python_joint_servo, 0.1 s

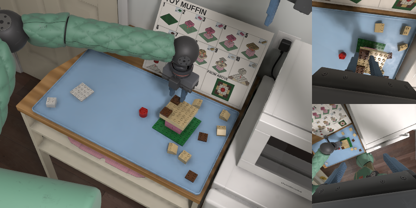R joints 3 137 29 94 143 -109 54, 519 -429 581, 0 0 -100, -48 -88 0, 110. L joints 111 9 -100 95 110 -82 58, 677 -205 118, 0 0 -100, -44 -90 0, 32. Torso joints 448. Camera -105 -216 1079, 60 6 -79, 17 -98 5
right.servo_j([0.058, 2.385, 0.504, 1.648, 2.488, -1.896, 0.934])
right.gripper.move(0.110)
left.servo_j([1.938, 0.154, -1.737, 1.664, 1.916, -1.432, 1.007])
left.gripper.move(0.032)
torso.move(0.448)

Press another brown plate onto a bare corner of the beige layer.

left.servo_j([1.958, 0.150, -1.705, 1.670, 1.939, -1.461, 0.933])
